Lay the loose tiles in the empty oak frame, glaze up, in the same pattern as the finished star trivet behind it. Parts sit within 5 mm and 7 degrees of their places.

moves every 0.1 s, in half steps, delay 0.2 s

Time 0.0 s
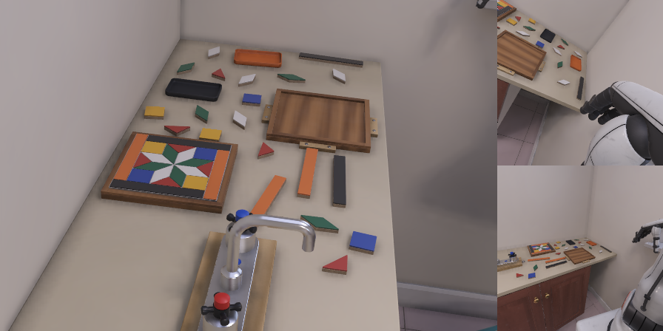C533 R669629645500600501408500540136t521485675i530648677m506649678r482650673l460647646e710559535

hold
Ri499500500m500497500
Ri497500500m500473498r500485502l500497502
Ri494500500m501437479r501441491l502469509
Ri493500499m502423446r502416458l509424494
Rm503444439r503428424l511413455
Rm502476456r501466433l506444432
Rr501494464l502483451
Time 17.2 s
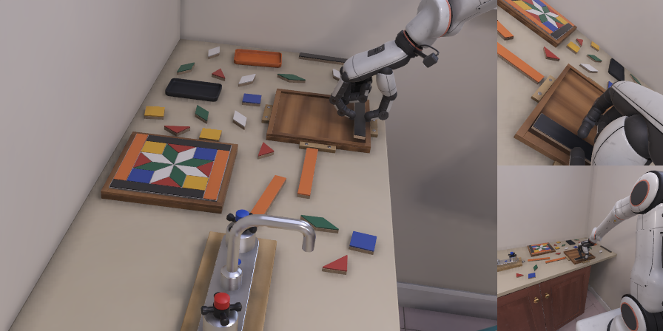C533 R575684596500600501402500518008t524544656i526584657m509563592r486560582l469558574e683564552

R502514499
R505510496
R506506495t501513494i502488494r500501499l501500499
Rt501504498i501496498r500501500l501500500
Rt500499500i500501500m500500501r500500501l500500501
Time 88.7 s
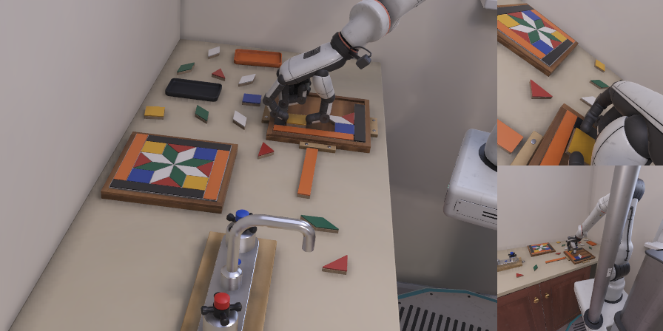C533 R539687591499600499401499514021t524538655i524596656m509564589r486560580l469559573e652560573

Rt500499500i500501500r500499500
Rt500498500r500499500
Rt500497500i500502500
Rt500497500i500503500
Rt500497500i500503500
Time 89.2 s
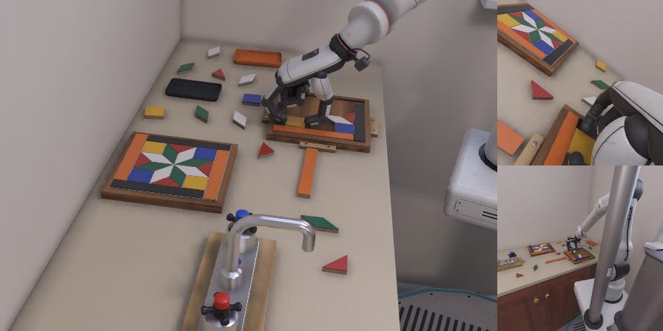C533 R538687590499600500401499514023t524536655i524597656m509564589r486560580l469559573e651560573

Ri500503500
Ri500501500
hold
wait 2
R501488502
R501478502t499499501i499502503
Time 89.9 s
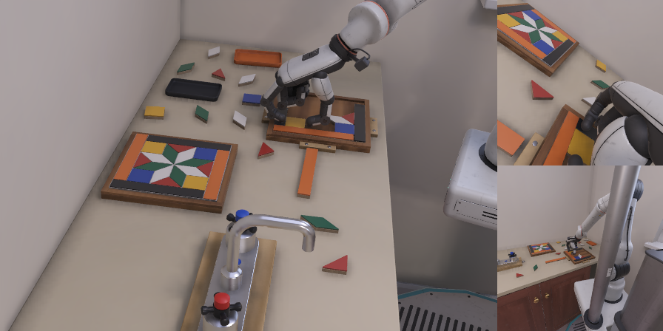C533 R538687590499600500401499514027t524533655i524600656m509564589r486560580l469559573e651560573

R499466498t495494511i497507513m500498507r500499506l501497503
R498460491t497490517i498509520m500497510r500499505l501497508
R489456475500500497500t502488519i499507516m500499512r500498510l500499506
R481460456501500494500t503493511m500500509l500499504
R473468442499500493500t501497504i500504502m500501506r500499506l500500502
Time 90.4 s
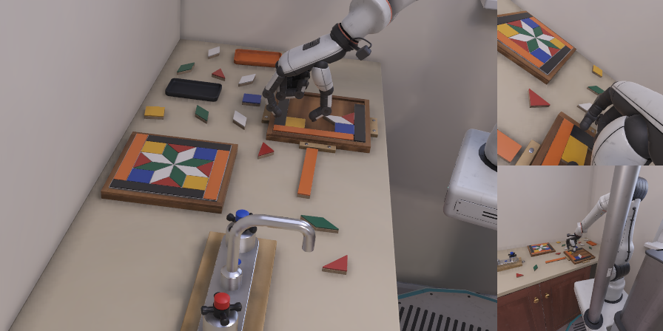C533 R537679587500600500401500514041t521523672i521611675m509561599r486558586l470556579e656559572

R471482438498500491500t500500501i500504501l500500502
R470496436498500491500t501498500r499500503l501500502
R470504436499500493500t500498501m500500501l501500502
R475514445498500494500t498498500l501500502
R481522459497500497500r500500501l500500502
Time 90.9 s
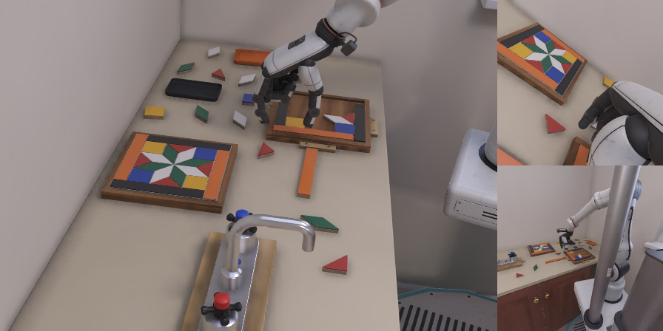C533 R529675571507600499401507515048t524519676i522615678m509562605r486557593l470556582e649560571

R489526475499500498500l500499502
R497522490
R500512497
hold
hold
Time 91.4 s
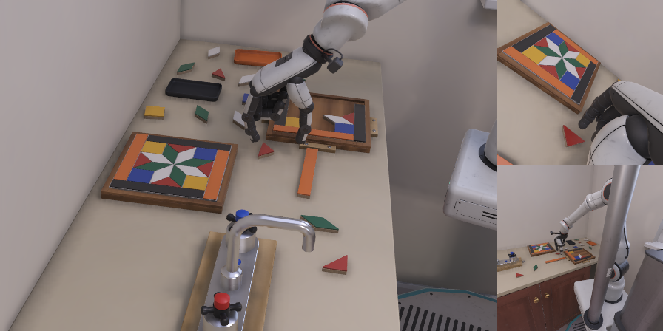C533 R526681564510600499402510515049t521518677i522615678m509562605r486557594l469555585e642561570

hold
hold
R503510503
R504520502
R503520500
R503512500
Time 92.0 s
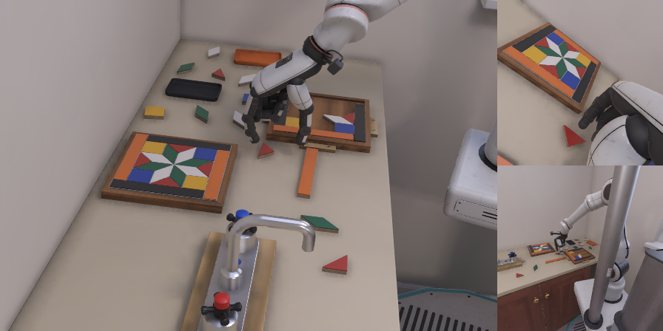C533 R526682564510600499402510515049t521518677i522615678m509562605r486557594l469555585e641561570

R508506501
R517502499
R527498495
R532498494
R522494498
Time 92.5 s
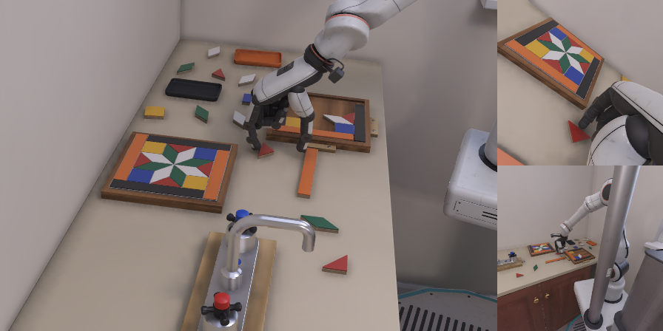C533 R528685564510600499402510515049t521518677i522615678m509562605r486557594l469555585e643561570

R510492499
R503482500
R500474500t500502500i500495495
R500476500t500506494i500490485
R498486501t501511485i502487479
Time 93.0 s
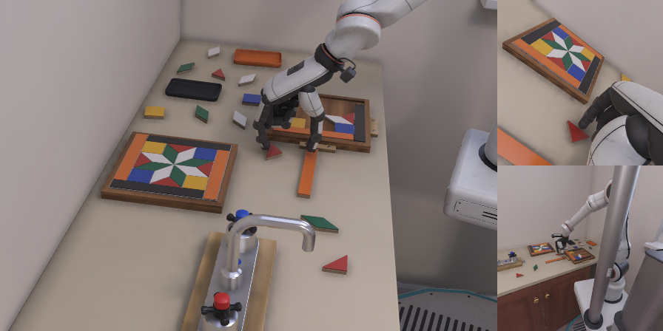C533 R532682563509600499402509515049t521518677i522614678m509562605r486557594l469555585e647560570

R496494501500502503500t501509483i502490485
R494498502499504506500t500503491i502490493
R494502499499504506500t501504491i501497499
R493502501501502504500t502509494i501495499
R493506501501502504500t500502499i500498499r500500499
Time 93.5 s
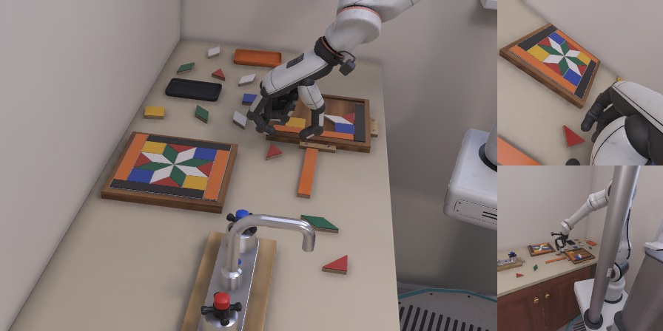C533 R530680563506600498402507517027t522530660i524595657m509562605r486557594l469555585e647560570

R494506502502504506500t500507500i501490496m500500497r500501497l501501498
R494508502502504506500t500500499i500498500m500501500r500500499l501500500
R494508502499504506500t501506497i500500501m500500501r500500501
R494512502499504506500t501506496i501496500m500501500r500500499l501500500
R496512501501502504500t501502500i500501501m500500501r500500501l500500501
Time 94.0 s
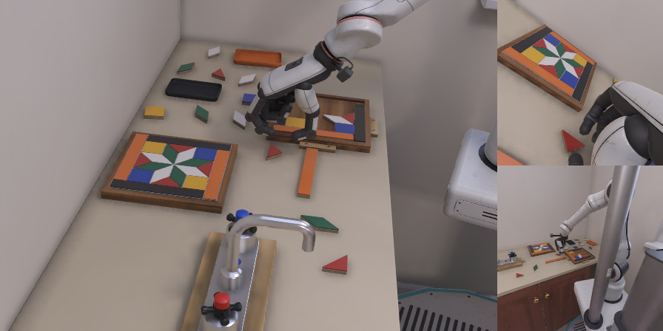C533 R528682563502600499402502520018t524537655i525591656m509562605r486557593l470555584e645560569

R497512500t500503499i500497499m500500499r500500499l500500499
R498510501500500503500t500499501i499504501m500500501r500500501l500500501
R501508502
R501506502501502502500m500500501
hold
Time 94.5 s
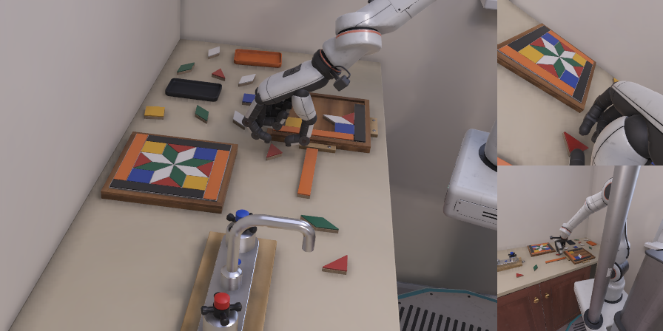C533 R526685563500600499402500521014t524541654i525591656m509562605r486557593l470555584e643561569

hold
hold
R501510502
R498522501500498500500
R498522501
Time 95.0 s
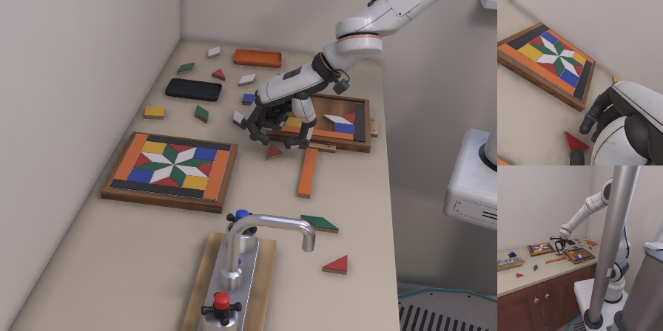C533 R526686563499600500402499522015t524541655i525593656m509562605r486557594l470556585e642561569

R501514502
hold
hold
R501498502
Rt500504500i500498500
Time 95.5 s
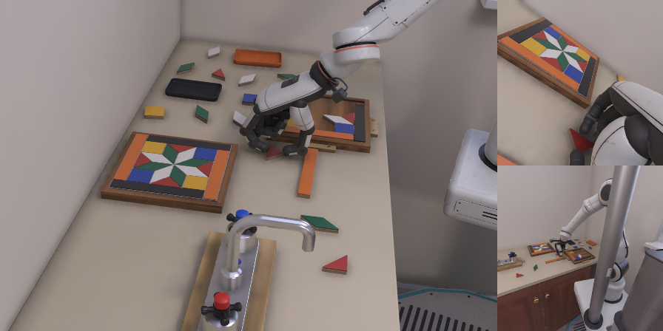C533 R526691563500600500402500521015t524541655i525593656m509562605r486557594l470556585e639562569

Rt500506500i500495500
hold
Ri500495500
Rt500499499i500499499
Rt501501498i501497498m500500498r500500498l500500498
Rt501504497i501495497m500499495r500500496l501500496
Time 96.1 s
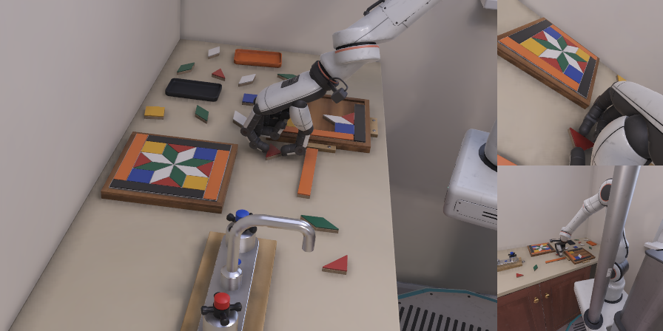C533 R526691563499600500402499521010t524545655i525590657m509562605r486557594l470556585e639562569

Rr500500496l501501496
R501496502t500506498i500494498m500500495r500500496l501501496
R501490502i501494498m500500495r500500496l501501496
R503480503r500500496
R505464509m500500496r500501496l500501497
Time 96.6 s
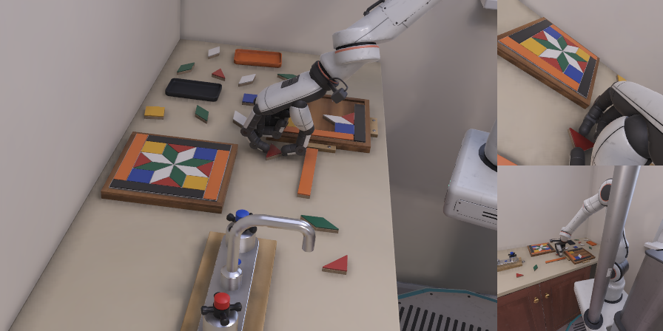C533 R526690563500600500402500521010t524544654i525589656m509562598r486557588l470557579e640562569

R508448519m500500496r500501496l500501497
R516446547500498500500
R524454576500496500500m500500496r499501496l500501497
R529470591499496498500
R530482595500496500500m500501497r499501497l500501498
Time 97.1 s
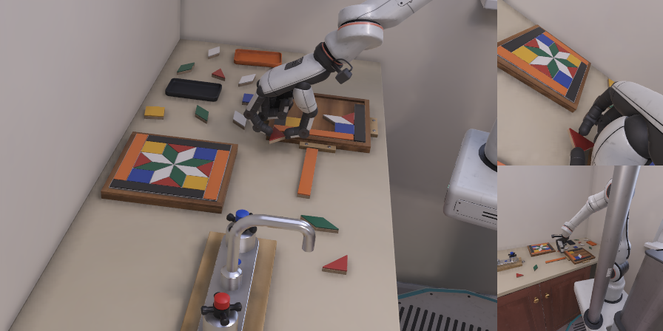C533 R528680570499600500402499520010t524544654i525589656m509561593r486558583l470558575e650560571

R530496595500496500500m500502498r500502498
R530504595500494500500
R528514586
R523522574502496499500
R516528554
